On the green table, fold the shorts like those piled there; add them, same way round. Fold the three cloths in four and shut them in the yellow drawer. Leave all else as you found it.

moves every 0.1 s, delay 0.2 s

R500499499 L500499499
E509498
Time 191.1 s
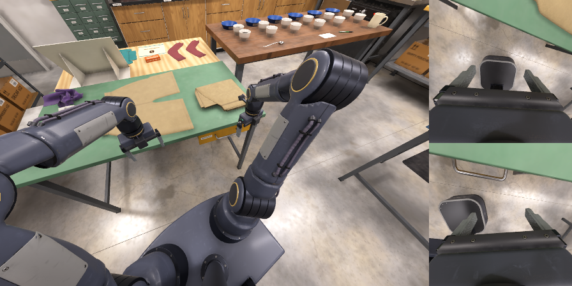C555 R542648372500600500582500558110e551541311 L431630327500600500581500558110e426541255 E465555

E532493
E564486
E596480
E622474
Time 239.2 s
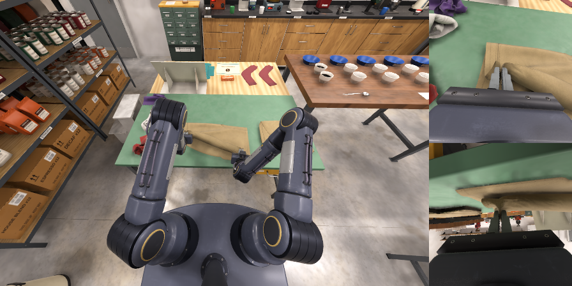C555 R540688365515549586401501517004e570593331 L452686396500556583600500500005e465579327 E500555

hold
R501500500
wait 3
R500499498500500501510 L500499499500499500510
R500499499500500501509 L500499499500499500508
L500499499500500500500
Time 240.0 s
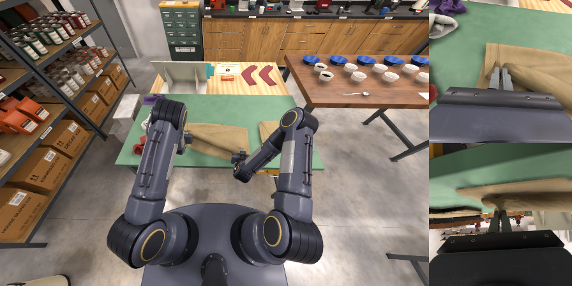C555 R541688365515549586401501517004e571593331 L452686396500556583600500500005e465579327 E500555

R500499499
hold
hold
hold
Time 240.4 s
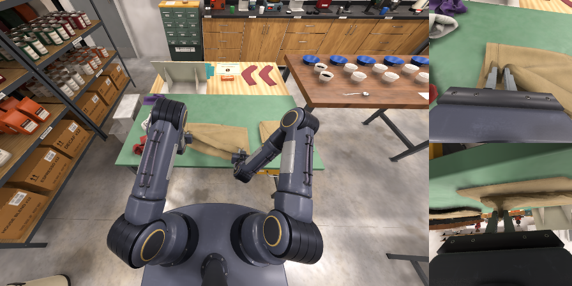C555 R541688365514550586401500517013e571593331 L452686396500556583600500500015e465579327 E500555

hold
R500499498500500500511 L500499498500500500511
R500499496 L500499497
R500499493500501500519 L500499493501500500519
R500498488498503500500e501502500 L500499488
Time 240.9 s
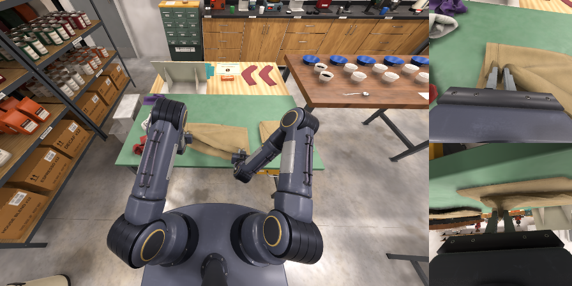C555 R541688365514550586401500517013e571593331 L452686396500556583600500500013e465579327 E500555

R500498485497505501528 L500498485500500500528
R501498483498505501500 L500497484
R501497483497504501506 L499498484500500500506
R502494484496503501500 L499497483e504497497
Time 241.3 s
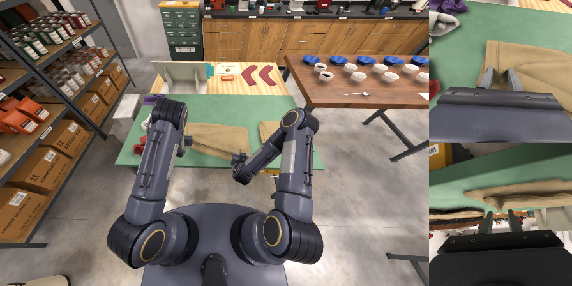C555 R541687360518552584402500521040e571593331 L452686392500555583600500500040e466578326 E500555

R503493484495502501504 L500496482500500500504e505496497
R504493484494502502500 L500496482e503495497
R504493484494501502505 L500496483500500500505e501496497
R504492483494501501500 L500496483e501496497
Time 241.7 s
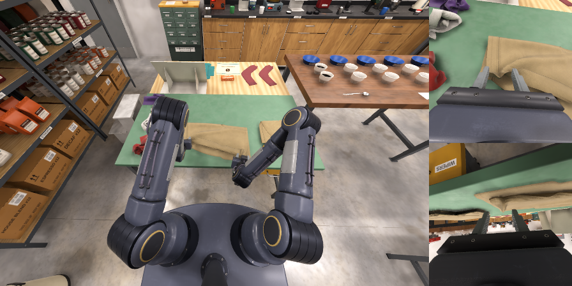C555 R542685353521557579403500526050e572591330 L452684384500555583600500500050e467576325 E500555

R503494487496501501500 L500496487e501497498
R501497493498501501500 L499498493e500499500
hold
hold
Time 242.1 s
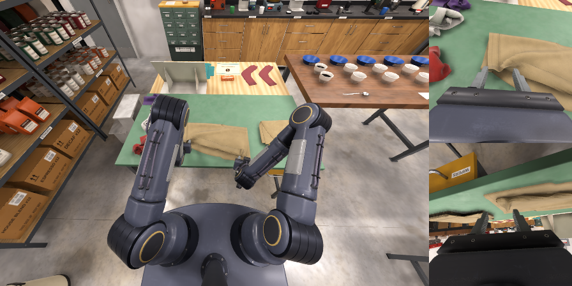C555 R544682347521564574404499527055e575585328 L453683378500555583600500500055e468574324 E500555

hold
R498496508494500501504 L508496505493502501505
R496491516488500502509 L516493511486503502509
R495488518487500503500 L519491512484503503500
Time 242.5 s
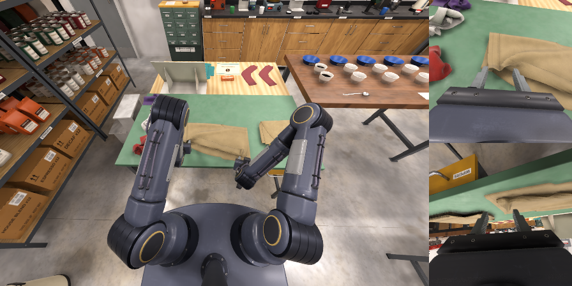C555 R544683347521565574404499528055e575585327 L452683378500555583600500500055e468574324 E500555

R494489518486500504513 L518491512484504503514
R493489519486500504500e504476482 L518491512484504503500
R493488519486500504505e502481485 L518491512484504504505
R494488518486500504500e499486489 L518491511483504504500
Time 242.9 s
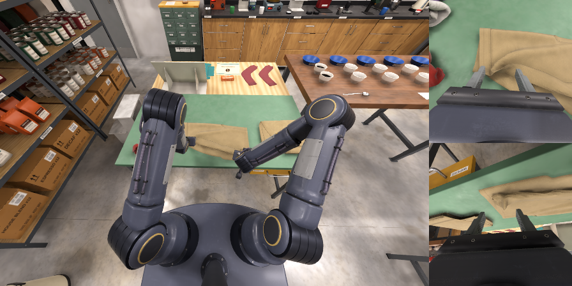C555 R542679355518578559404500528069e578570319 L460680383501573569600503495069e467564317 E500555

R494489519486500504504e499492494 L518491511483504503504
R494495519487501504500e501504502 L517495511484504502500
R494500521487501504504 L518500511484504502504
R494506523486500504500 L519504512484505502500
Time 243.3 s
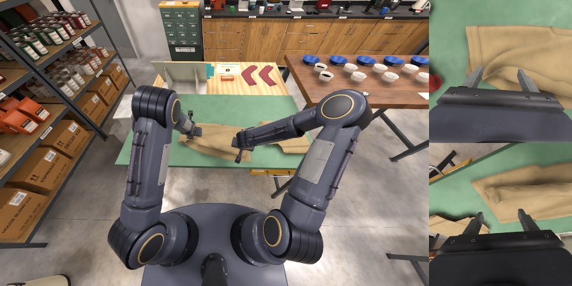C555 R539674364513590541404500529078e578564314 L468676389501587548599506487078e464561315 E500555

R495510523486500504504 L520507512484505502504
R496511523487500504500 L519508512484505501500
R495510523487501504504 L519507512484506501504
R495510524487501504500 L519507512484506501500
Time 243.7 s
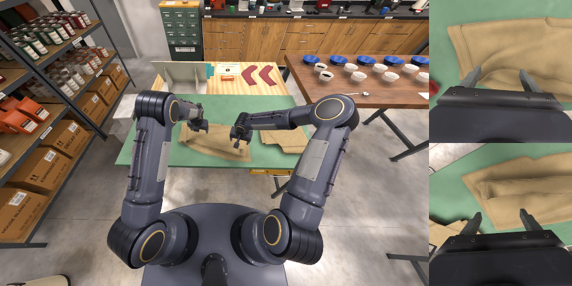C555 R536676374507597522405500530086e579572319 L477677395500597526598505479086e462569322 E500555

R495512522488500504500 L518508511486505501500
R497518513493500502500 L511515506492503500500
R499524503 L503523501497501500500
R500526499 L499526498
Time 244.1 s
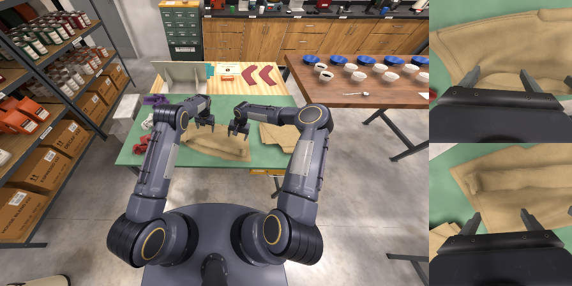C555 R534681384500600502405500530090e577587327 L485681400500600502595501470090e465588330 E500555

R500524499 L499525499
R500515499 L500515500
R500505499
hold
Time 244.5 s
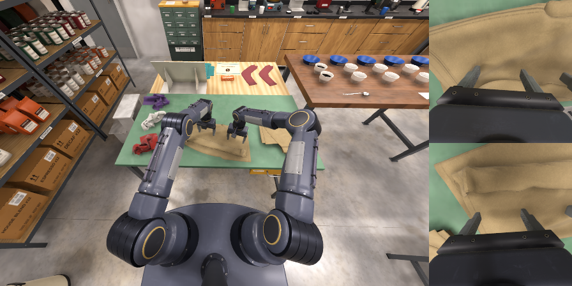C555 R533693385500600500405500530090e574595331 L486693401500600499595500469090e466600333 E500555

hold
hold
hold
R499503498 L499502497
R499506497 L498506496
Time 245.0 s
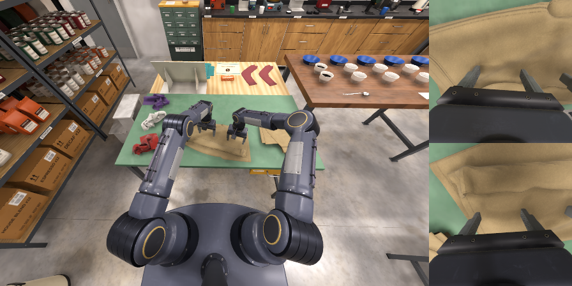C555 R533693385500600500405500530090e574595331 L486693401500600500595500469090e466600333 E500555

R499507497 L498507495
R499506496e502508501 L498507494
R498503492 L497504492
R496501487 L496501488
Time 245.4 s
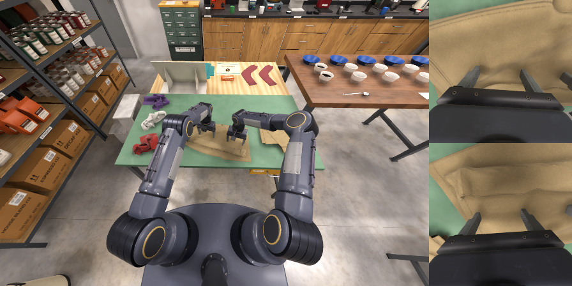C555 R533696384500600500405500530090e575597331 L485697399500600500595500469090e466600333 E500555

R495499486 L496498486
R495499486 L495498486
R495499487 L495499486
R495499486 L496500486
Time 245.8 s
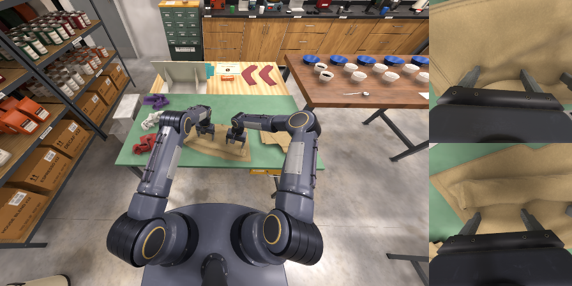C555 R532697379501600500405500531090e576595330 L484697394500600500595500469090e465593332 E500555

R495499486 L496499486
R495499486 L495499486
R495499486 L495499486
R496499486 L495500485
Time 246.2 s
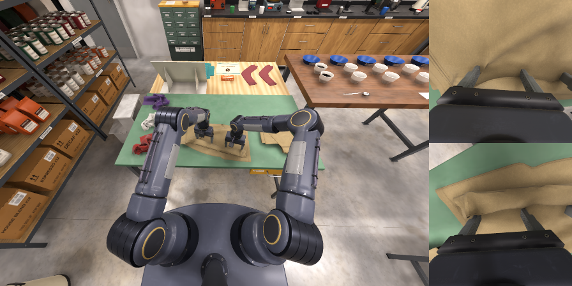C555 R530697374501600500405500531090e576593330 L482697389500600500595500469090e464589331 E500555

R496499486 L495499486
R495499486 L495499486
R495499486 L495499487
R495499486 L496499487
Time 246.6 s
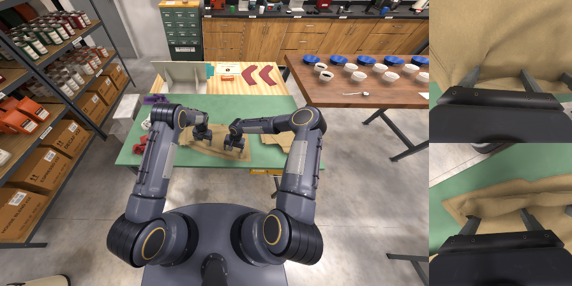C555 R528697367501600500405500531090e575589329 L480697383500600500595500469090e463583329 E500555

R495499486 L496499486
R496499486 L495499486
R496500486 L495499487
R495500486 L496499487
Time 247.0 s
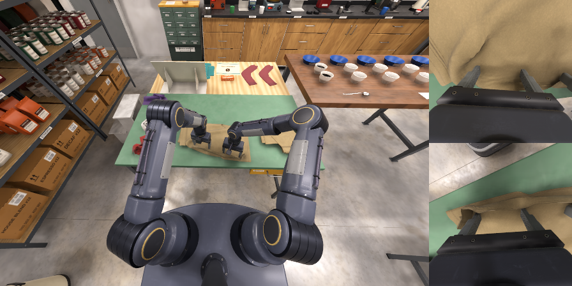C555 R526697362501600500405501531090e575587328 L478697377500600500595500469090e462579327 E500555

R495499486 L496500486
R496499486 L495499486
R495499486500500501500 L495499487
R495499486 L495499486
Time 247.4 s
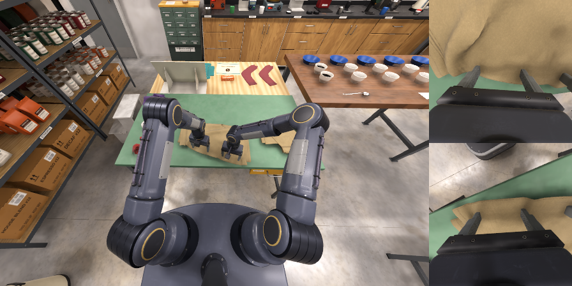C555 R524697356501600500405501531090e574585328 L476697371500600500595500469090e461576326 E500555

R496499486 L496499486
R495498486 L496498486
R495491486e500495498 L495492486
R496484486 L495484486
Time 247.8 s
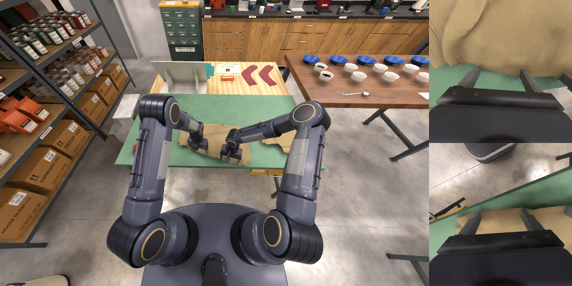C555 R522697351500600500405500531090e573583327 L475697366500600500595500469090e460573325 E500555

R496481486 L496480486
R495482487 L496481487
R497488491 L497488492
L499496497
